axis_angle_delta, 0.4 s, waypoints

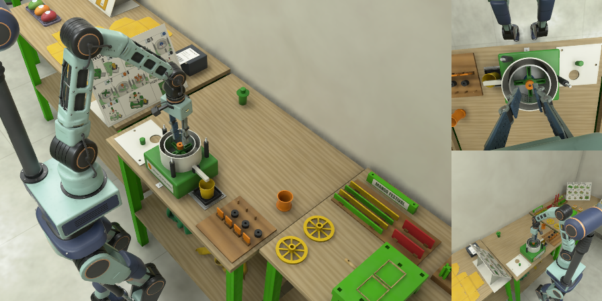R 412 -8 984, 2 0 -100, -19 98 -1, 33. Base. Camera -288 -1111 2264, 44 53 -72, 77 -64 0

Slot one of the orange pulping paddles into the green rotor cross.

position: -1.0 -8.9 0.3; rotation: -0.01 0.03 1.00 26.7; gripper: 1.9
base: 0.0 0.0 0.0
